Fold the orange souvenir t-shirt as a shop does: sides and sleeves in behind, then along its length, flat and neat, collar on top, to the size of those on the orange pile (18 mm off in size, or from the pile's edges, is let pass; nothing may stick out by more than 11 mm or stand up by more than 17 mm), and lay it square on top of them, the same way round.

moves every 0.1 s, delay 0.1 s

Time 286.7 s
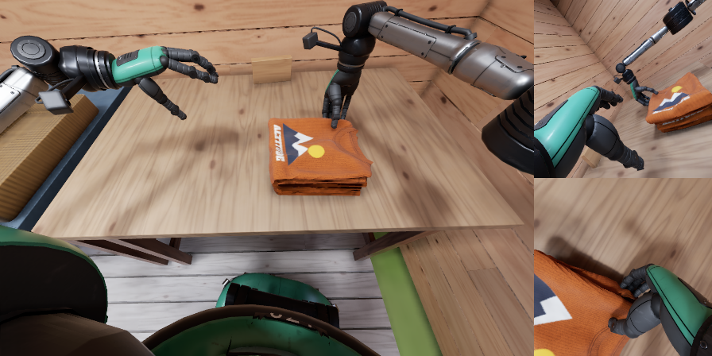C557 R544588353496577436504564577053t515513624i521580625m504581625r488581622l472583609e577532286 L462557339559579517424562479096t515512623i521396625m504394626r487393622l472396602e379551255 E511546

R500495500
R500494500m500499500
R500494500
R500494499
R500495500
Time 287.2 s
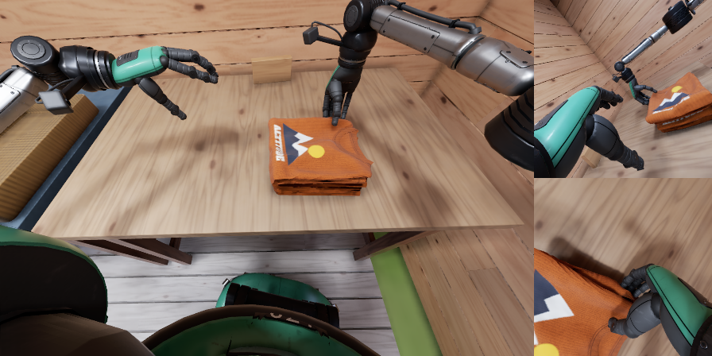C557 R544585353496577436504564577053t515513624i521580625m504581625r488581622l472583609e577531286 L462557339559579517424562479096t515512623i521396625m504394626r487393622l472396602e379551255 E511546

R500496500
hold
hold
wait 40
R500499499
R500497499
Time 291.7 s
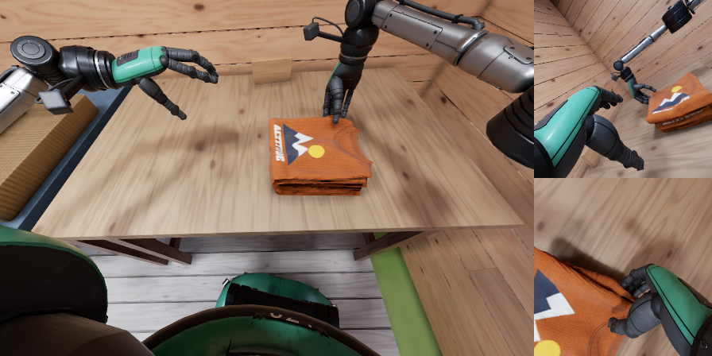C557 R544584353496577436504564577052t515513624i521580625m504580625r488581622l472583609e577531286 L462557339559579517424562479096t515512623i521396625m504394626r487393622l472396602e379551255 E511546

R500496499
R500496498
R500496498
R501496497
R501497497
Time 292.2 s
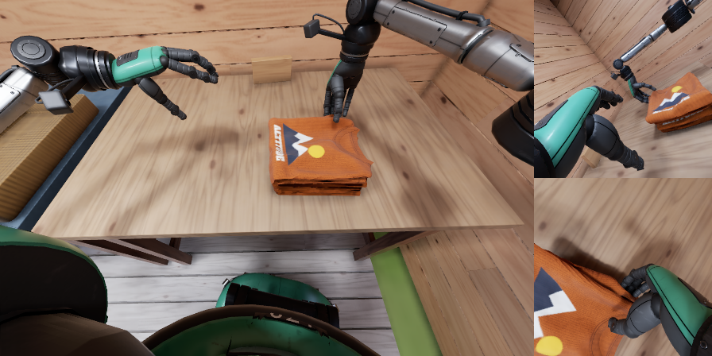C557 R544582352496577436504564577052t515513624i521580625m504580625r488581622l472583609e578530286 L462557339559579517424562479096t515512623i521396625m504394626r487393622l472396602e379551255 E511546

R500498496
R500498496
R500498495
R500499496
R500499496
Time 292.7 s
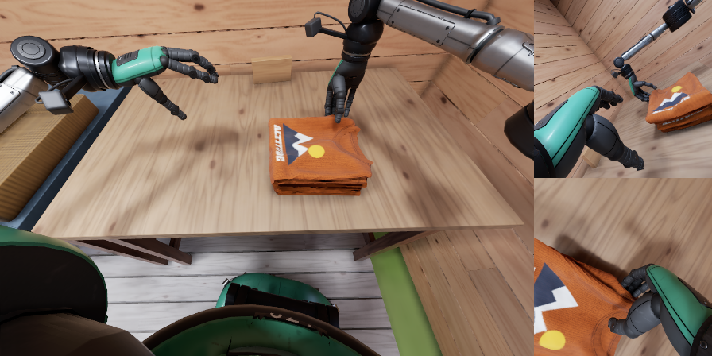C557 R544582350496577436504564577052t515513624i521580625m504580625r488581622l472583609e581530285 L462557339559579517424562479096t515512623i521396625m504394626r487393622l472396602e379551255 E511546

hold
hold
hold
Rm499500500
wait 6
Rm501500500
hold
hold
hold
Rm500501500
hold
hold
R500499502
R500499504
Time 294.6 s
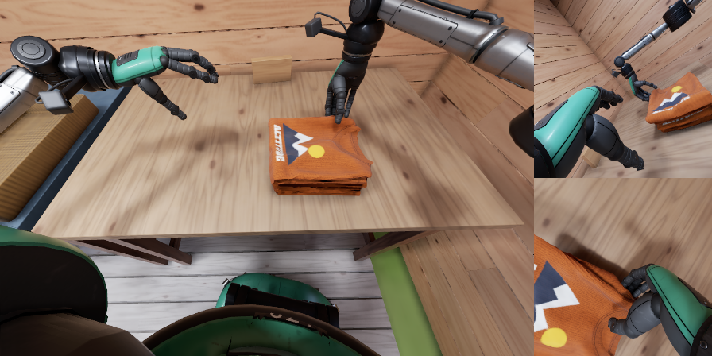C557 R545581349496577436504564577053t515513624i521580625m504581625r488581622l472583609e581530285 L462557339559579517424562479096t515512623i521396625m504394626r487393622l472396602e379551255 E511546

R499498506
R500497507
R500495508m500499500
R500494508
R500492508
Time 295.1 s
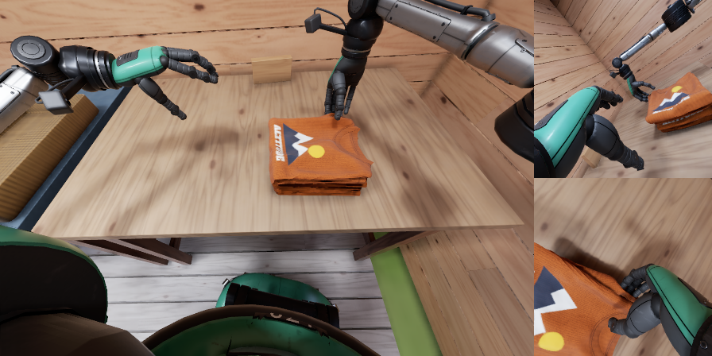C557 R544580353496577436504564577053t515513624i521580625m504581625r488581622l472583609e576529287 L462557339559579517424562479096t515512623i521396625m504394626r487393622l472396602e379551255 E511546

R500492508
R500492507
R500492505
R500492503
R500493502
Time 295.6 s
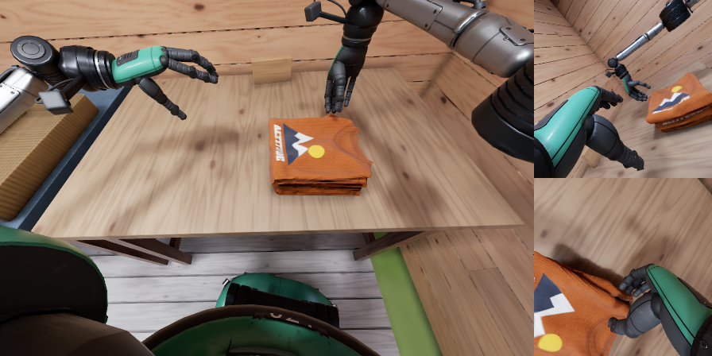C557 R544576356496577436504564577052t515513624i521580625m504580625r488581622l472583609e570527288 L462557339559579517424562479096t515512623i521396625m504394626r487393622l472396602e379551255 E511546

hold
hold
R500500500
hold
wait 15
R501500498
